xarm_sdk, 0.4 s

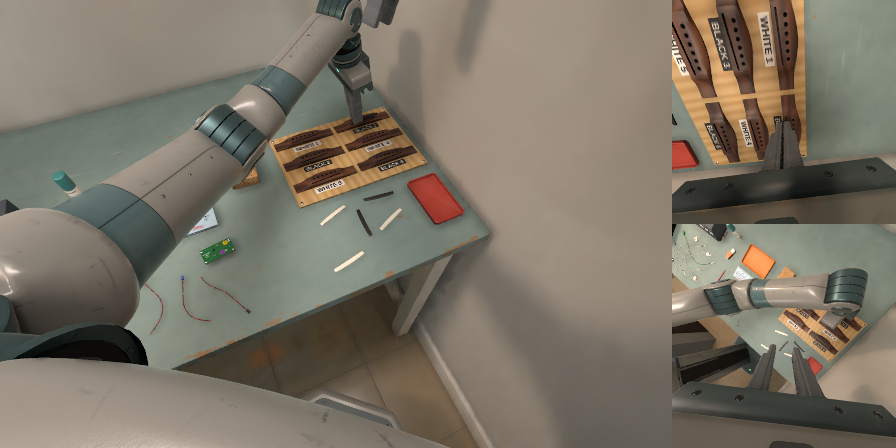R 654 119 371, -24 20 -95, 90 -31 -29, 30. L 814 180 42, 13 -14 -98, 72 69 0, 2. Camera 125 22 634, 52 16 -84, 29 -96 0
right.set_servo_cartesian([653.8, 119.1, 370.6, -162.9, -5.9, 69.2])
right.set_gripper_position(201)
left.set_servo_cartesian([813.7, 180.2, 42.1, 180.0, 11.2, 133.6])
left.set_gripper_position(12)

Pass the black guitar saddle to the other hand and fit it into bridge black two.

right.set_servo_cartesian([654.0, 118.9, 370.6, -162.9, -5.9, 69.2])
left.set_servo_cartesian([819.7, 184.9, 31.4, 179.8, 12.0, 133.6])
left.set_gripper_position(0)
